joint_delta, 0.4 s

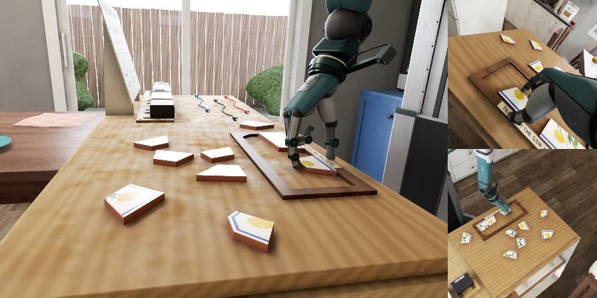R joints -26 76 111 -39 23, 438 216 37, -14 19 -97, 98 14 -12, 35, tips 15 12 125, 15 81 126, 6 44 74. Torso joints 936. Camera 726 674 203, -26 -92 -29, -96 26 3

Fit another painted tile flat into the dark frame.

R495500510488501501t500500500i500500500m500500500
